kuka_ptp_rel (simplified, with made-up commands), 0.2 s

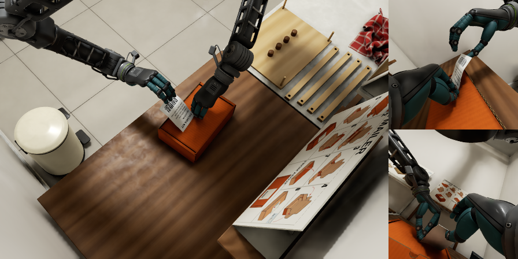R joints -43 44 -53 91 39 79 -31, 97 -176 162, 80 33 -50, 46 18 87, 33, tips 15 21 124, 21 69 125, 4 69 125, -12 70 122. L joints -26 14 -46 103 -151 32 138, 150 -102 89, -1 -27 -96, -37 90 -25, 0, tips 13 -44 123, 22 -51 126, 3 -51 125, -12 -51 121. Torso joints 591. Base. Camera 580 -443 1079, -34 27 -90, 53 84 5

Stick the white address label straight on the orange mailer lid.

R: GRIP(33.1)
L: PTP_REL {A1 0.22, A2 0.01, A3 -0.08, A4 -0.61, A5 0.44, A6 -0.43, A7 -0.34}
